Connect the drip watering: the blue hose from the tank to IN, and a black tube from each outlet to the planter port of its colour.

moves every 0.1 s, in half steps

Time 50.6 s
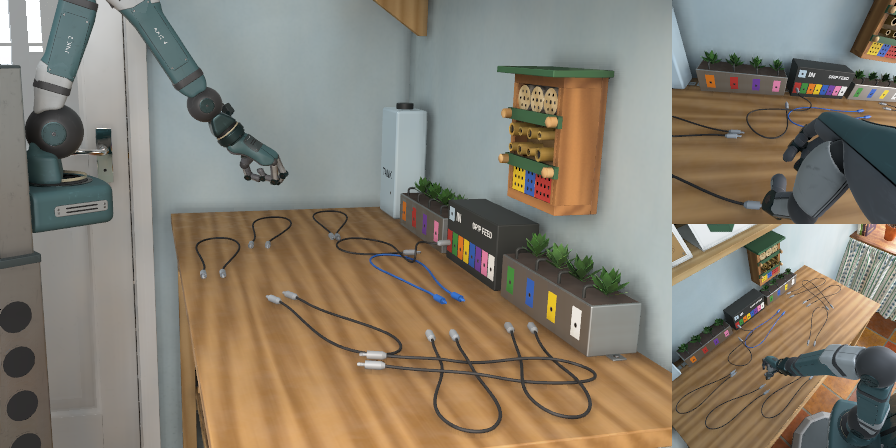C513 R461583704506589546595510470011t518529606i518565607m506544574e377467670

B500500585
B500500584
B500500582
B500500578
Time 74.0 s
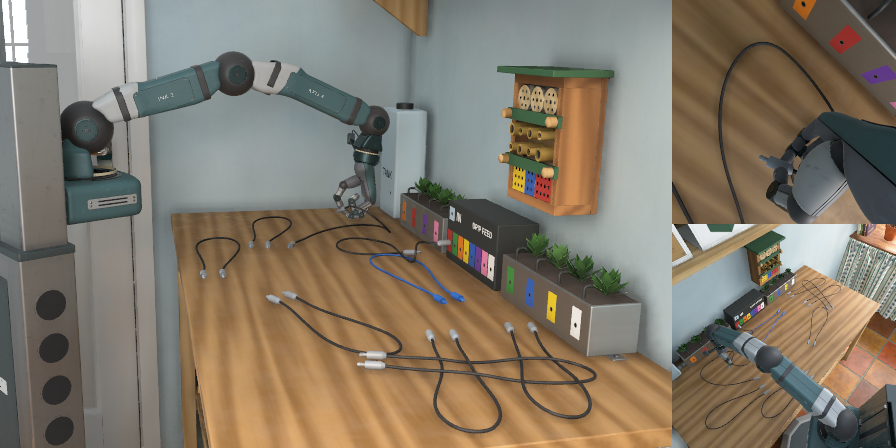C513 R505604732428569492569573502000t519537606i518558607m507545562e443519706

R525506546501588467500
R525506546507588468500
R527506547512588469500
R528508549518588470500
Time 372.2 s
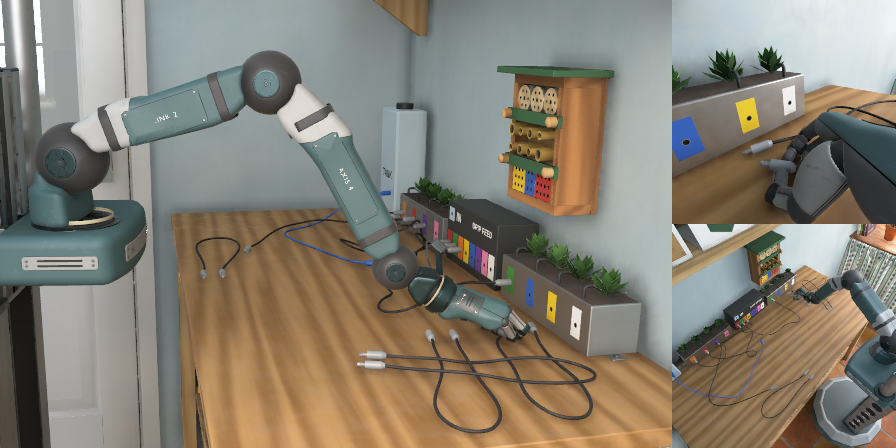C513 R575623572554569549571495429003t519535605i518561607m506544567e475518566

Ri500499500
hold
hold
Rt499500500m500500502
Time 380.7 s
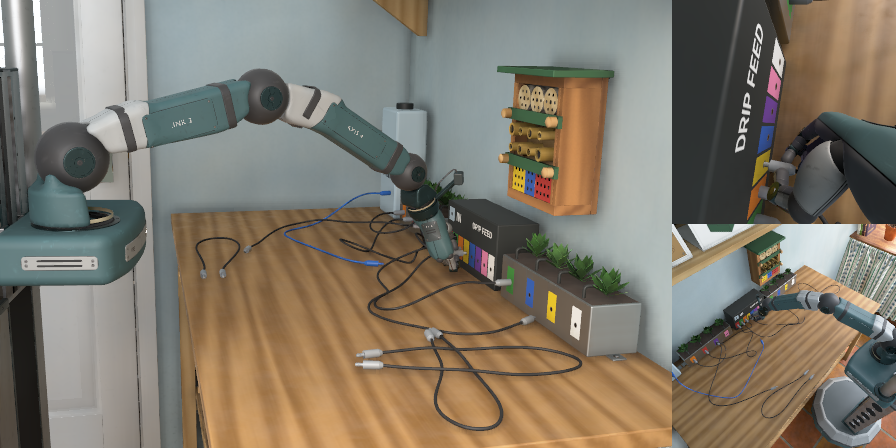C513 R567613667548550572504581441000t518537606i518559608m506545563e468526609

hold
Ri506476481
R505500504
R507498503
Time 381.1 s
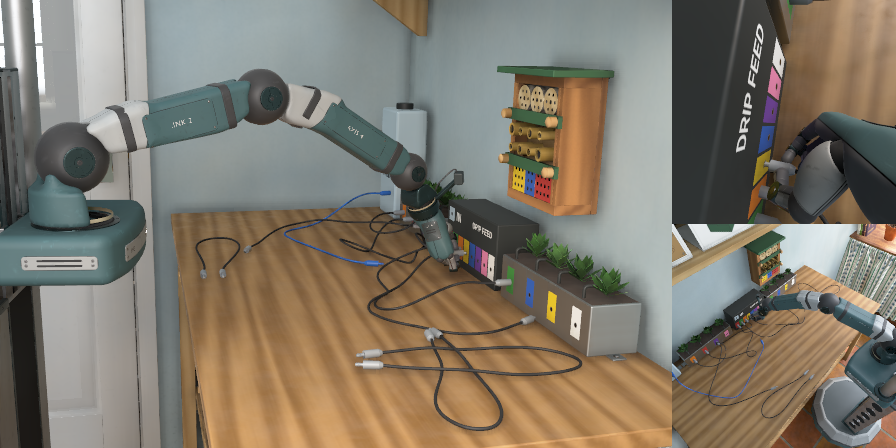C513 R567613667548550572504581441000t518537606i518559608m506545563e468527609

R509498506
R512496506
R517494510
R523492511
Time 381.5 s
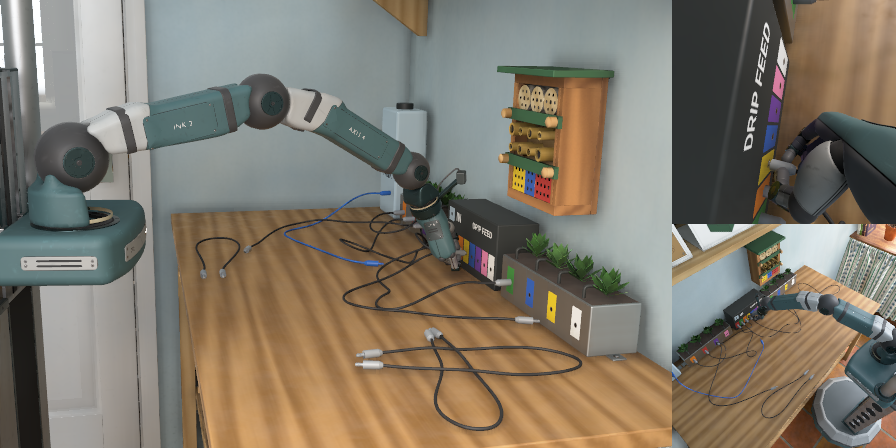C513 R569613668548551572503581441000t517538606i518560608m506545563e468529609

R525492511
R524492510
hold
hold
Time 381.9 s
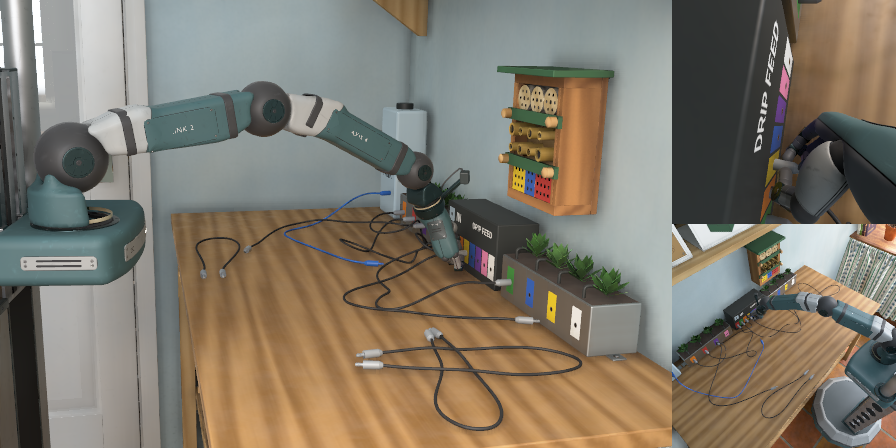C513 R570613668548551572503581441000t515539604i518561608m506545563e469532610

R511494505
R504496502
R500498500
R497498500
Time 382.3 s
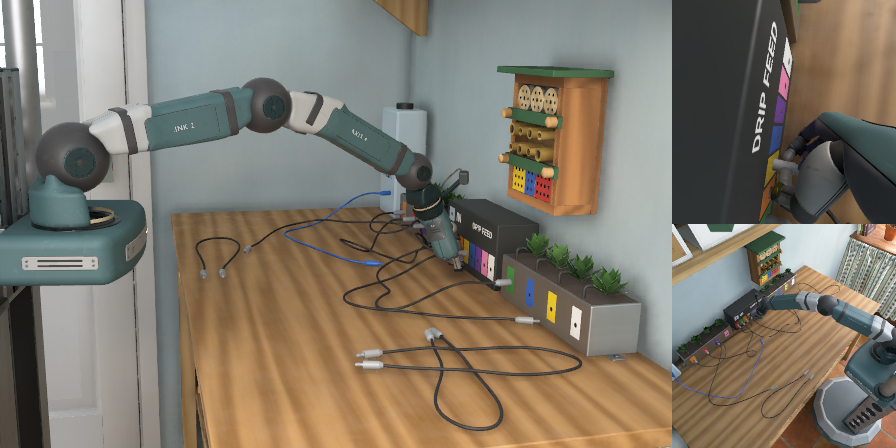C513 R570613668548550572503581441000t515539605i518560608m506545563e469530609

R497498500500500500500
R497498500
hold
hold
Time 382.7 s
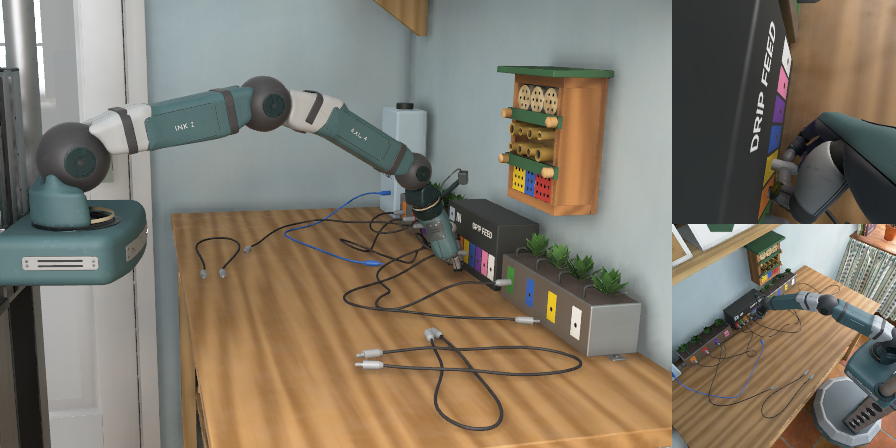C513 R570613668548550572503581442000t516538606i518560608m506545563e468530609

Rt504521484i505477484m500500499
Rt502511494i502488494
Rt500499500i500500501m500500501
Rt500497500i500502500m500500501
Rt500495501i500505500
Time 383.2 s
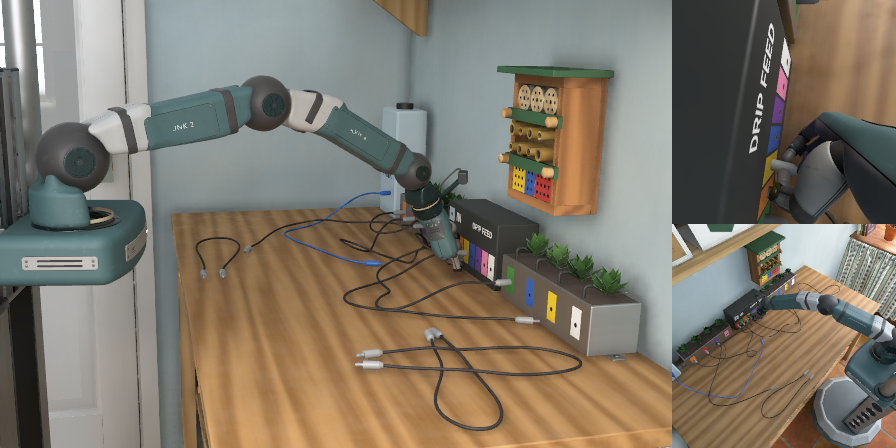C513 R569612668548550572503581441002t516536606i518562609m506545564e468529609

Rt499485500i498512499m500499503
Rt498479502i497523501m500499506
Ri498516500m500500506
Rt500489501i499508500m500500506
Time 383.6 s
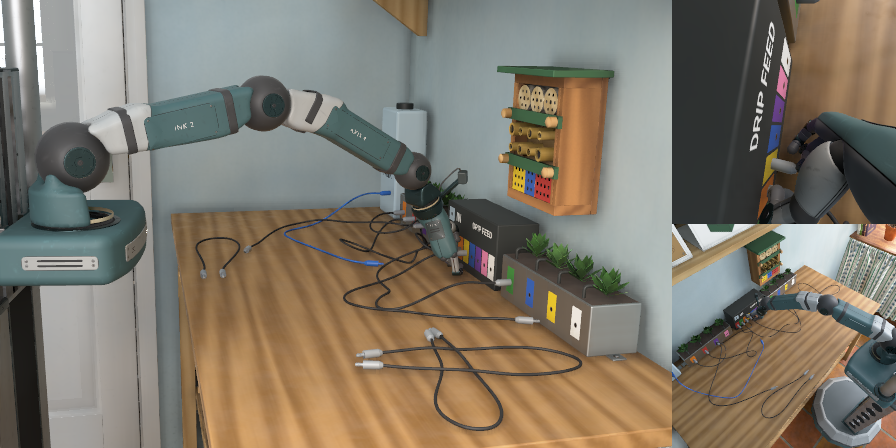C513 R569612668548550572503581441031t515517608i515581609m506544569e468529609

Rt501496501i500499500m500499505
Rm500499504
Ri500499500m500500503
Rm500500503
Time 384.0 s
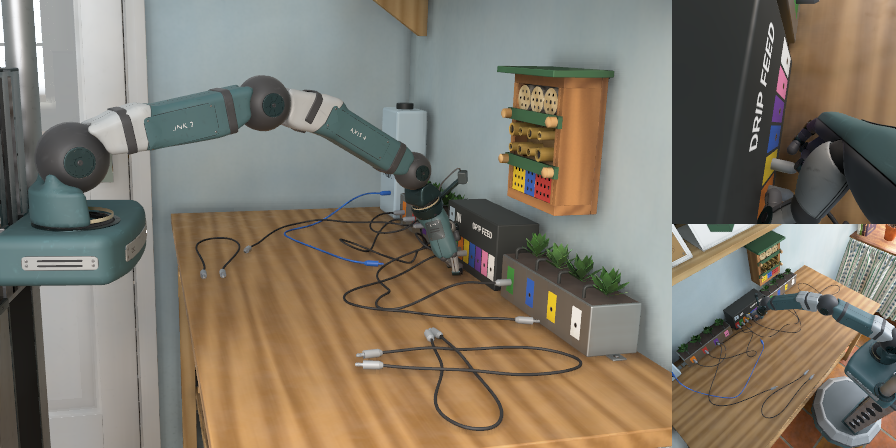C513 R569612668548550572503581441032t516514608i515579609m506543573e468529609

hold
R499500498
R493494490
R485484479500502500500
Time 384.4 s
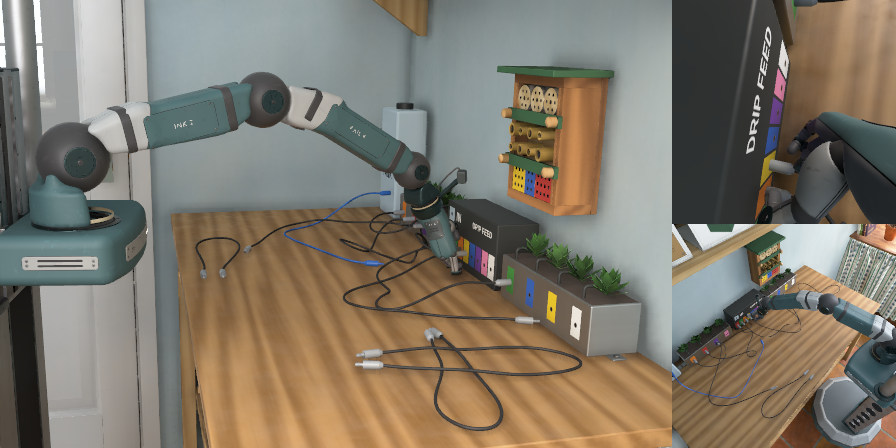C513 R569612667548550572503581441032t516514608i516579609m506543575e468528609

R469472473
R453464475500500500500m500500499
R443460482500498500500
R440458484
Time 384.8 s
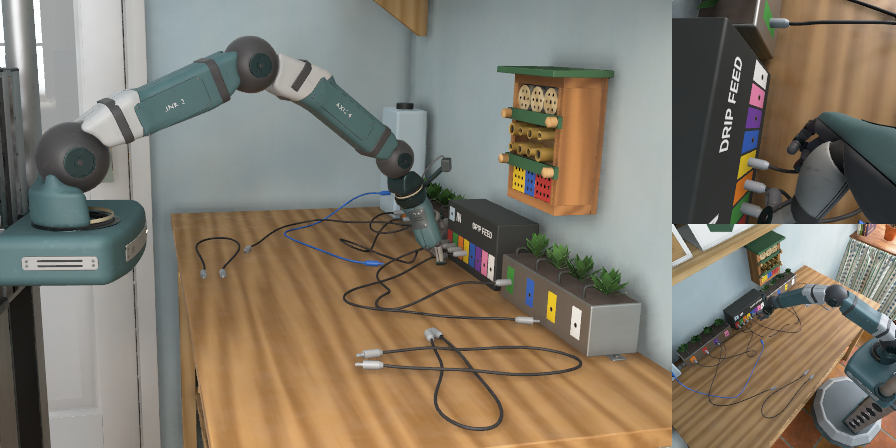C513 R560605662549549572504581442032t516514608i516579609m506543575e463512606

R445462488498498501500
R453468489498496501500
R471482494
R489492498
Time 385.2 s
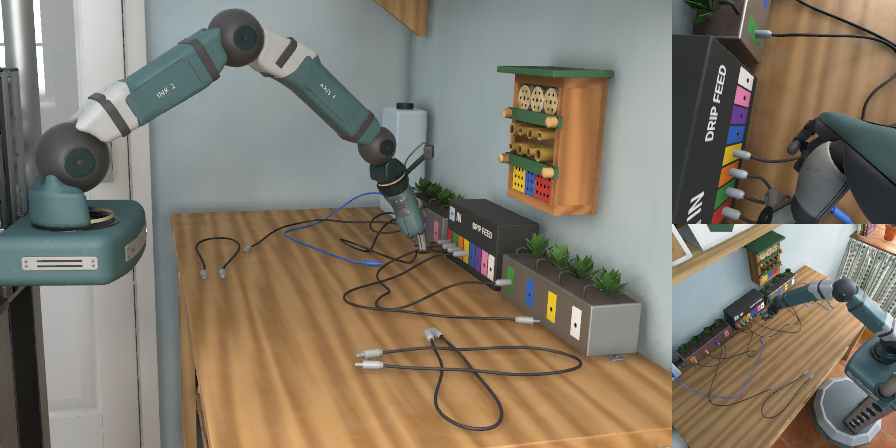C513 R550599660547550573504581441032t516514608i516579609m506543575e457501604

hold
hold
R497498492491482494500t499498502i499502503
R495494479480462490500t500494510i500510515
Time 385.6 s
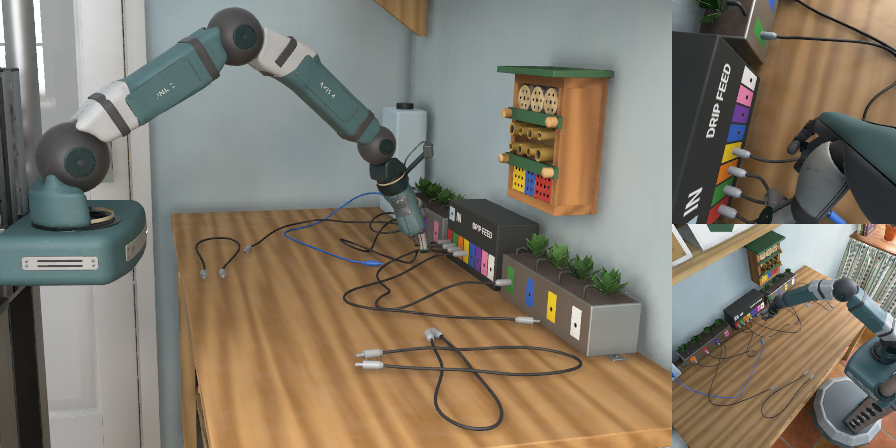C513 R550599659545551573508580440033t516514609i515580609m506543575e457501604

R494492467470442485500t500488515i500510516
R494490460464430484500t499489513
R492492454458422483500t502493507i500503504
R493492449457420482500t501499502i500502501
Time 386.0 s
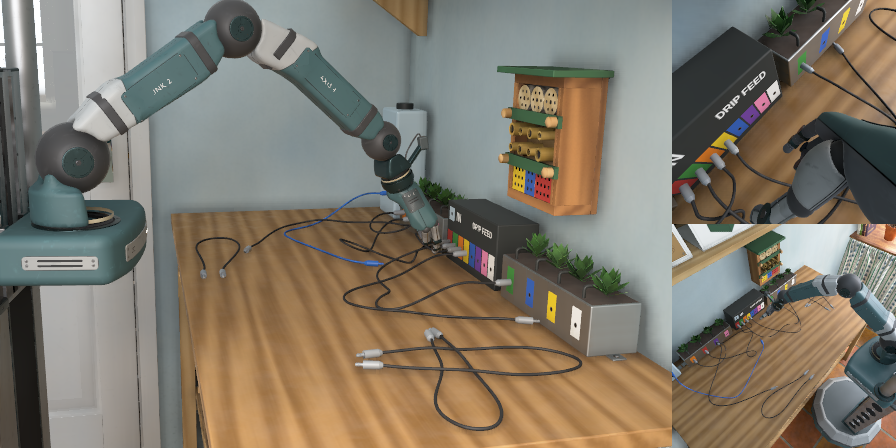C513 R547597650511569572552557437051t516502624i515592626m506543575e457497599

R493490446457418482500t501499500
R495492442457418484500
R496490439457418484500t498499500
R499490434458418486500
